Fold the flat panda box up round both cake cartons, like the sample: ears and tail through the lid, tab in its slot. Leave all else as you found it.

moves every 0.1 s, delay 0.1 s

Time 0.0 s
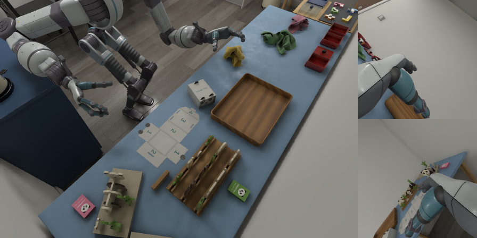C556 R418666390598518502501505400119t521486652i530630654m506630655e280658493 L559660473514486402408536482119t521513652i530370654m506370654e479738605

hold
R500498500 L500498500e497500497
R500495500e501502501 L500494500e491499491
R500490500e502503502 L500488500e487495488
R500484500e502500503 L500483500e487489487
R500480500e502498502 L500480500e488485488
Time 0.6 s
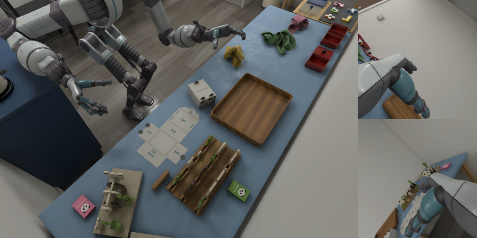C556 R418661390598518502501505400119t521486652i530630654m506630655e281658493 L559654473513486402408536482119t521513652i530370654m506370654e474736600

R500476500e503497502 L500476500e490483488
R500473500e503496501 L500473500e493482489
R500475500500500499500e503495501 L499475500500500499500e494481491
R500478500e502494501 L500478500e494481493
R500479500e502493500 L501479500e494481493
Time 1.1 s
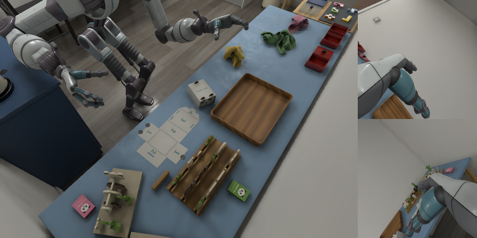C556 R418648390599517502501505400119t521486652i530630654m506630655e282656494 L559641473513486402409537482119t521513652i530370654m506370654e471726595

R500479500e502492500 L500478500e495481494
R500481500e502492500 L499479500e495481495
R500481500e503493500 L500481500e494481496
R500480500e503493499 L500479500e495480495
R500479500499500500500e503492499 L500479500e495479496
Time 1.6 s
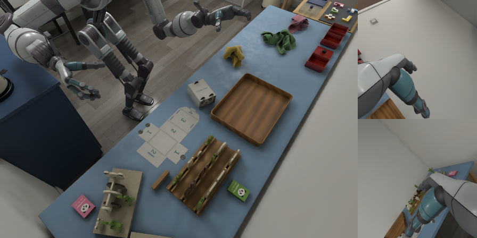C556 R418636390599517502501505400119t521486652i530630654m506630655e283652494 L558629473513486402409537482119t521513652i530370654m506370654e468715592

R500479500e503492499 L500479500e495479496
R500479500e503493499 L500478500e495479495
R500480500e504493499 L500479500e495478496
R500479500e504494499 L500479500e494477497
R500479500e504494499 L500479500e494476497
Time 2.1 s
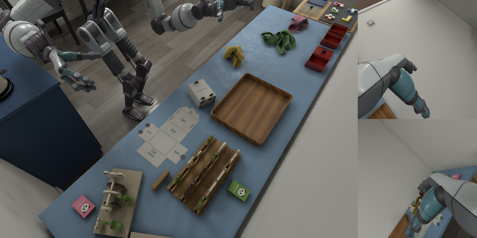C556 R418623390599516502501504400119t521486652i530630654m506630655e285648493 L558615473513486402409537482119t521513652i530370654m506370654e465703590

R500478500e505494498 L500478500e494476496
R500479500e505495498 L500480500500500500500e493476497
R500480500e506496498 L500480500e492476497
R500481500e507498498 L500482500e491476497
R500484500e507499499 L500486500e490476498
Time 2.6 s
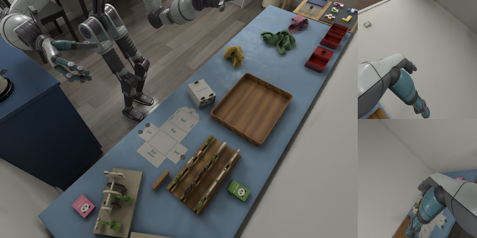C556 R417613390599516502501504400119t521486652i530630654m506630655e288646492 L559606473513485402409537482119t521513652i530370654m506370654e462689588

R500490500e508501500 L500493500e488478501
R501495500501500501500e507503500 L500499500500500501500e489486500
R501500500e504503499 L500504500e493496498
R500501500500500501500e501501500 L501505499501500501500e497502498
Le501501497
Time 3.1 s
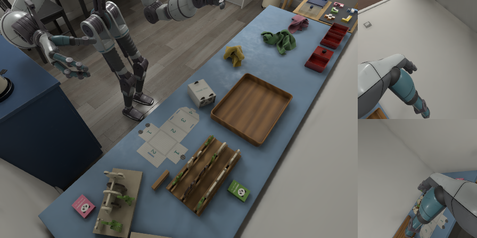C556 R418611390598518502501505400119t521486652i530630654m506630655e291647493 L559606473513486402408536482119t521514652i530370654m506370654e457684588

hold
hold
hold
R501500500
R504502501500499500500e503503498
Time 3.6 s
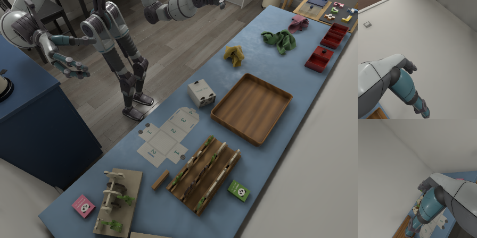C556 R418611390598518502501505400119t521486652i530630654m506630655e291647492 L559605473513486402408536482119t521514652i530370654m506370654e457684588

R508505501499498501500e505505496
R511507502499497502500e507506494
R515509503499496502500e509509493
R519511505498495502500e511510491
R523513506497494502500e513511489
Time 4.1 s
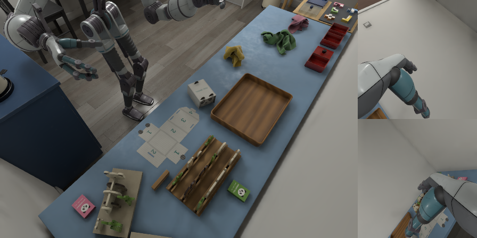C556 R426617392597521509508502400119t521486652i530630654m506630655e295651489 L559605473513486402408536482119t521514652i530370654m506370654e457684588

R527513508497493503500e516513488
R530516509497492503500e519514486
R534517511496491503500e520515485
R537518514494489504500e522515483
R540515517493488504500e525515481
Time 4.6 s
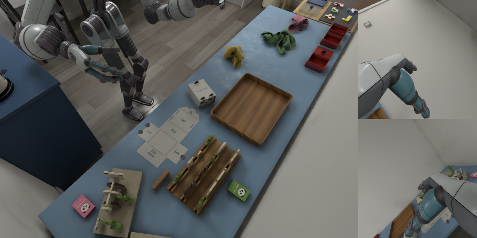C556 R445626399593529523526495404119t521486652i530630654m506630655e306659481 L559605473514486402408536482119t521514652i530370654m506370654e457684587

R543516519493488504500e527515480
R545516522492487504500e529515480
R546515525490485504500e532514479
R547514527489484504500e533513477
R548514530488484504500e534511476
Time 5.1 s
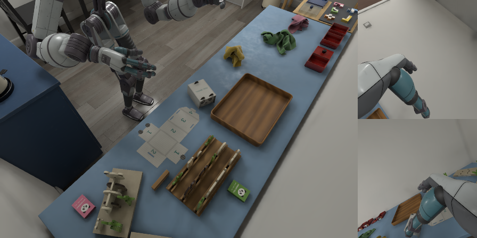C556 R470635413581541541551482416119t521486652i530630654m506630655e322667470 L559605473514486402408536482119t521514652i530370654m506370654e457683587

R548513533486483504500e536510476
R547510535485482503500e537508475
R545510536484482503500e537506475
R543510537483481502500e538504475
R541509537483481501500e538502475
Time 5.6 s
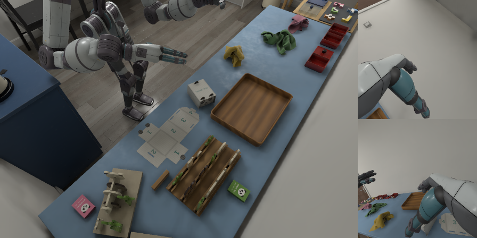C556 R492641430565558550575466443119t521486652i530630654m506630655e343671457 L559605473514486402408536482119t521514652i530370654m506370654e457683587

R538509538483481501500e538500476
R535508537482480500500e537498476
R531508536481480500500e536495476
R528509534481481500500e535494477
R525509532481481499500e534493478
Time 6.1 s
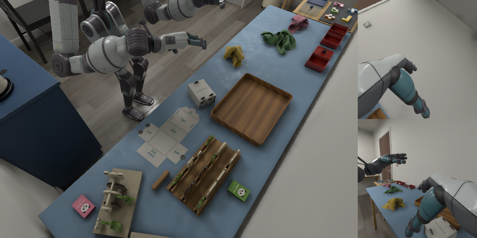C556 R510647450545576547588455488119t521486652i530630654m506630655e363670443 L559605473514486402408536482119t521514652i530370654m506370654e457683587

R522510529481481498500e532491479
R519509527482482498500
R517509523482483498500
R514510521483483499500
R512510518484484499500
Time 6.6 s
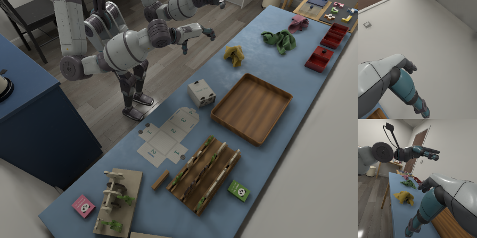C556 R520654463534589531584457534119t521486652i530630654m506630655e379664433 L559605473514486402408536482119t521514652i530370654m506370654e457684587

R511509514485485498500e523487484
R509509511486486498500e521486484
R507508509487486499500e519487486
R506508508488487499500e517488488
R505507505489489499500e514489490
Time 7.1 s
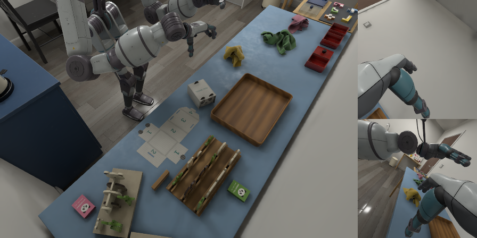C556 R525659469530595513568470567119t521486652i530630654m506630655e390657425 L559605473514486402408536482119t521514652i530370654m506370654e457683587

R503507504491491499500e512490491
R503505503492492499500e510491492
R502505502494493500500e509493494
R502503501495494500500e508494495
R502503500496496500500
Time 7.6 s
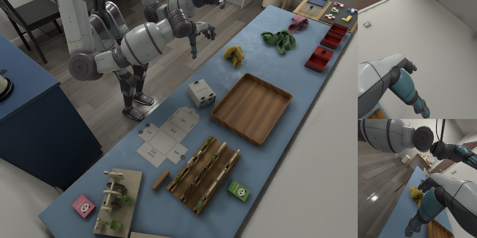C556 R527662470529596504558479578119t521486652i530630654m506630655e396653421 L559605473513486402408536482119t521514652i530370654m506370654e457684587

R501501500498498500500
R500500500499499500500
hold
hold
hold
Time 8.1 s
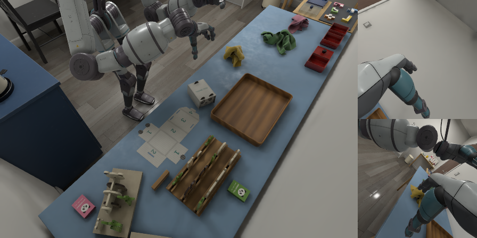C556 R527662470529596503557480580119t521486652i530630654m506630655e397652420 L559605473513486402408536482119t521514652i530370654m506370654e457684588

B501500498
B504501492
B509503482
R501501500 B514504471
B519505461
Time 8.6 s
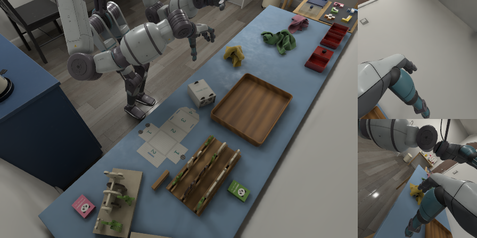C556 R526662463529596501561480577119t521486652i530630654m506630655e393652420 L557604464508486401408536487119t521514652i530370654m506370654e462684584

B524505452
B528506444
B531507438
B534507432
B536507427
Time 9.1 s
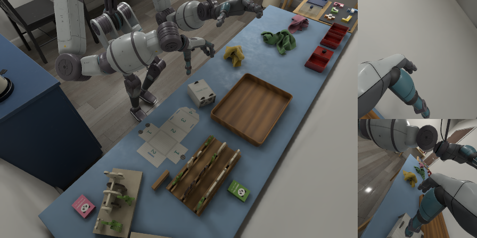C556 R516662429529596494578480560119t521486652i530630654m506630655e379652419 L548605422484486402407536510119t521514652i530370654m506370654e482684564

B538508423
B539508421
B539508420
B539508421
B538508423
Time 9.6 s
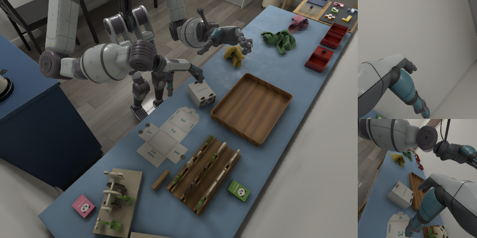C556 R494662392526596486592480534119t521486652i530630654m506630655e360652424 L522605377456486411414536537119t521514652i530370654m506370654e501684532

B536507427
B534507431
B531507437
B527506444
B523505452
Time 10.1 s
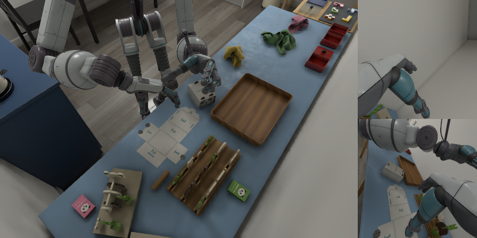C556 R470663370522596481597480512119t521486652i530630654m506630655e345652433 L494605349437486424425536555119t521514652i530370654m506370654e509684501

B519505461
B514504470
B510503480
L500499502 B505501491
hold
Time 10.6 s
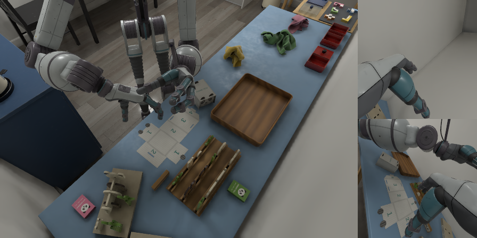C556 R458663362520596479598480503119t521486652i530630654m506630655e340652437 L480605338430486430431536563119t521514652i530370654m506370654e510684489

hold
hold
hold
hold
Ri500501500
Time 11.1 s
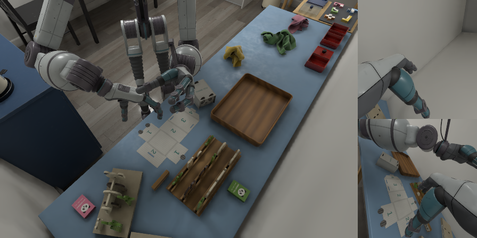C556 R458663362520596478598480503119t521486652i530630654m506630655e340652437 L480605339430486430431536563119t521514652i530370654m506370654e510684489

Rt500494498i500507497m500503498
Rt498484492i500518489m500513492
Rt499477486i500525483m500523485
Rt505476482i500522482m500523483
Rt504485486i500512488m500512488
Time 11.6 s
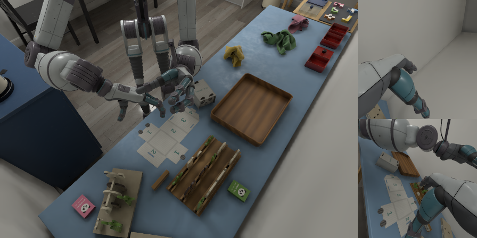C556 R458662363520596478598480503119t523460636i530655636m506654638e340652437 L480605339430486430431536563119t521514652i530370654m506370654e510684489

Rt501492491i500507492m500508491
Rt497498496i500503496
hold
R501500500 L501501500500500499500t500498501i500502501m500502500
R502499499500498501500 L503504502502501496500t500495501i500506501m500506500
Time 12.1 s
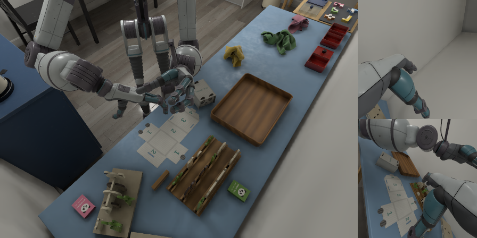C556 R459663363520596479598481503119t521456630i530660630m506660631e340652437 L480605339429487430431537563119t522512652i530372654m506371654e511684489

R505498498500495501500 L507508504504503492500t500492501i500508501m500509500
R508497498499493502500 L511513505507505487500t500490501i500509500m500510500
R511497497499491503500 L515518507509506483500t500490500i500509500m500510500
R513497496499488504500 L517520508510507480500t500489500i500510500m500511500e583474502
R515498495499486504500 L516522508510508479500t500490500i500510500m500511500e584466501
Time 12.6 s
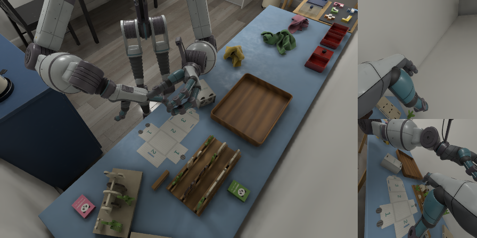C556 R463661361518596480597485518119t521456630i530660630m506660631e346650429 L485614342424514436447543573091t522498653i530386655m506386654e543677490

R515498494499485504500 L515521508509510479500t500489500i500510500m500511500e584457499
R515500495499485504500 L515522508508511479500t500489500i500510500m500511500e585447497
R515501495498485504500 L515522507507512479500t500490500i500511500m500511500e583436494
R515506495498485503500 L516523507506513480500t500491500i500511500m500510500e577429492
R513512495499486502500 L516521507505515481500t500491500i500511500m500510500e567424490
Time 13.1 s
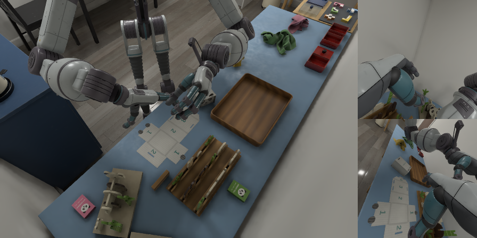C556 R471662358517597482589493546119t521456630i530660630m506660631e357646417 L493628347426551455481548586057t522482653i530404655m506404655e584649487

R511520496499488502500 L515523508505515482500t500491500i500511500m500511500e554426490
R510522496498490502500 L516521507503515483500t500491500i500511500m500511500e538438490
R508525498499491502500 L516523507502516484500t500490500i500511500m500511500e525452491
R506523498499493501500 L515523507502517486500t500490500i500506500m500511500e515466491
R505518498499495500500 L514521507501518487500t500489500i500506500m500505500
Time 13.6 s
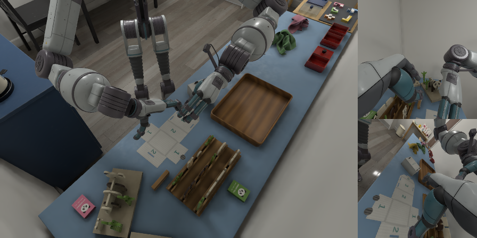C556 R477675356518597483578497563119t521456630i530660630m506660631e366646415 L503643352437575479524543587023t522466654i530421655m506423655e602620483

R504520499499496501500 L514523507499519487500t500500499i500503500m500501500
R504522499499496501500 L514525508497520488500t500493498i500509498m500504499
R505522498499495500500 L515525509496521490500t500498500i500502500m500502500
R506523499500495500500 L516526509495522492500
R505524499500495501500 L516527510493523494500i500499500
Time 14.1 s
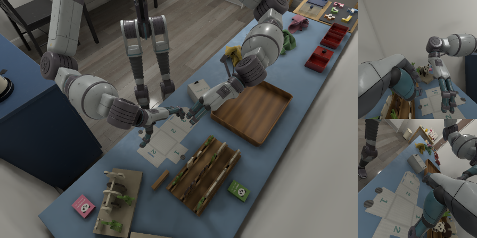C556 R479686356518597484572498569119t521456630i530660630m506660631e370648415 L510655357447585493559542569015t522461653i530426655m506425654e599624480

R504523498499496501500 L517529510491522496500t500491498i500506498m500503499
R504518499499496500500 L517530510489521497500t500498500i500499500m499500500
R503513500 L517531511488520499500i500498501m500499500e488516496
R501507499500499500500 L517531511488519501500e488515495
R500503500 L516532511487518502500i500499500e487516495
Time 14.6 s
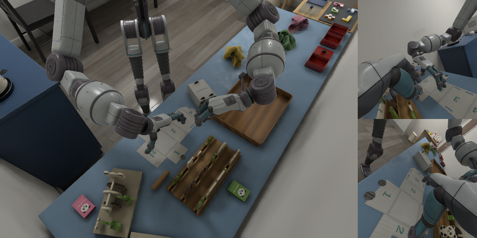C556 R481695355519597485568498573119t521456630i530660630m506660631e374650415 L521673363447585494581552528013t522458653i530425655m506425654e593633479

L513527508489515502500
L509520506493510501500
L505511503496506500500
L502504501
R500500500
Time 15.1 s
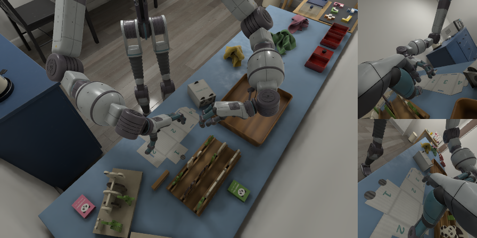C556 R481695355519597485568498573119t521456630i530660630m506660631e374650415 L525680365444583492582556511013t522458653i530425654m506425654e589638477

hold
hold
R500506500
R500514500499499501500
R500519501
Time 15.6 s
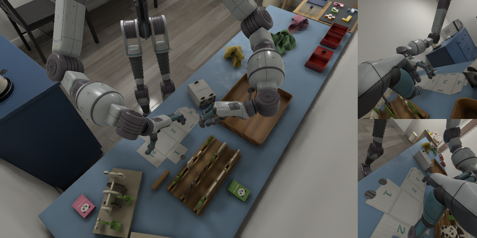C556 R481699355518597484567499574119t521456630i530660630m506660631e375651415 L524680365445583493582556511013t522458653i530425654m506425654e589638477

R500518501
R500516501 L500500500
R500513501
R500508500
R499503500500501500500
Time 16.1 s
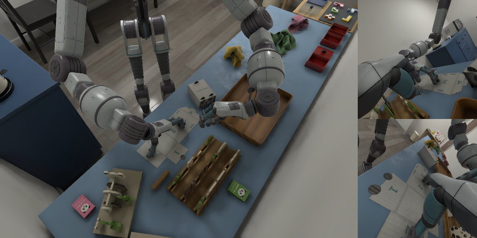C556 R481705355518597484568500574119t521456630i530660630m506660631e376652417 L524680365445583493582556511013t522458653i530425654m506425654e589638477

R498502500500503500500
R497502500500504500500
R496502500500506500500t502499499i500499501
R494502501500508500500t503499499
R492502501500509500500
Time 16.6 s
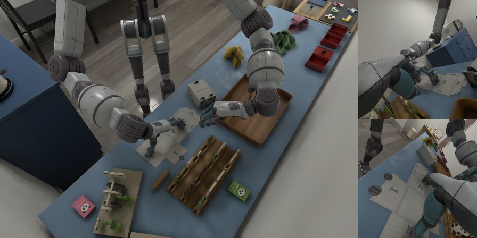C556 R479705356517597483574499568119t520456630i530661629m506660631e373654419 L524680365445583493582556511013t522458653i530425654m506425654e589638477

R491502501500510500500i500498502
R491501500500511500500t503499500
R491502501500512500500i500497502
R489502501499513500500t503499500
R488502501499513500500i500497502
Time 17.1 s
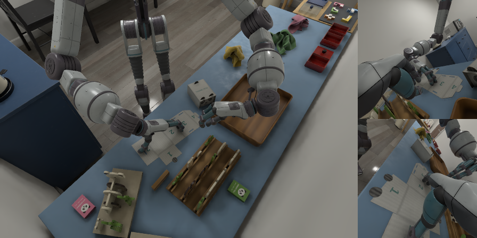C556 R474705356512597479587500549119t522455630i530661630m506660631e365656425 L524680365445583493582556511013t522458653i530425654m506425654e589638477

R488502501500513500500t502500500 L498503500
R488502500500514500500 L495508501
R489502501499514500500 L492512502
R489502501499513500500t501501500 L491513502
R489502501500512500500 L492512502
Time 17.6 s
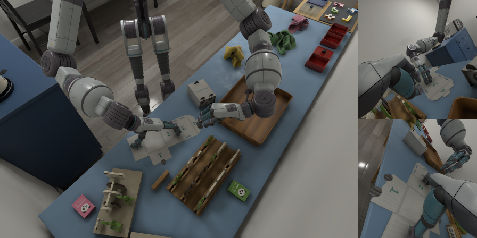C556 R468705357507597477596499527119t522455630i530660630m506660631e357659432 L521685366445583493582556511013t522458653i530425654m506425654e587640477

R490502501500511500500i499497502 L493512502
R491502500499510500500t501501500i499496503 L495509501
R492502501499509500500
R492502500500508500500t501500500 L499500500
R493502500500507500500i501497502
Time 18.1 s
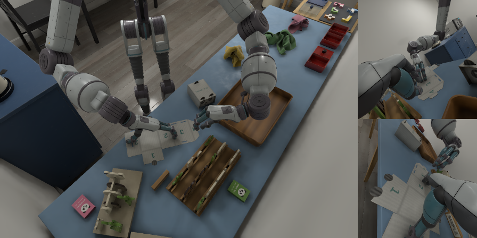C556 R464705357504597476599499513119t521456630i529659631m506660631e353660437 L519688367445583493582556511013t522458653i530425654m506425654e586642478

R495502500500505501500
R497502500500503501500
R498502500500502500500
hold
hold
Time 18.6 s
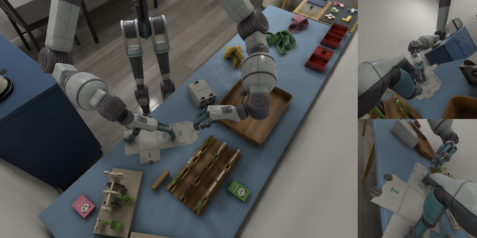C556 R462705357503597476600499507119t522455630i530660631m506660631e351661439 L519688367445583493582556511013t522458653i530425654m506425654e586642478

hold
R499502500500501501500
R499502500500502501500
R498502499499504500500
R497502499499505500500
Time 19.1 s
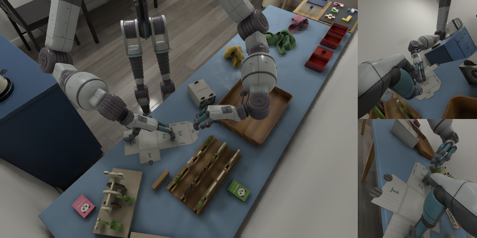C556 R462705357502597475600499505119t522455630i530660631m506660631e351661440 L519688367445583493582556511013t522458653i530425654m506425654e586642478

R497502500500504501500
R497502500500503501500
hold
Ri499497501
hold
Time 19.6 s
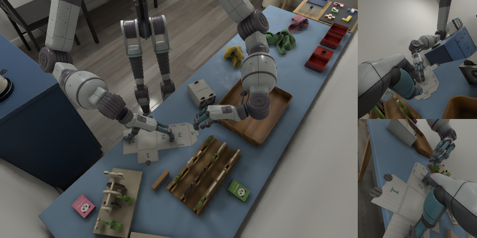C556 R461705357501597475600499501119t522455630i530659630m506660631e350661441 L519688367445583493582556511013t522458653i530425654m506425654e586642478

hold
Ri500498502
hold
Rt500500499 L500505499
Ri501499501 L501513498
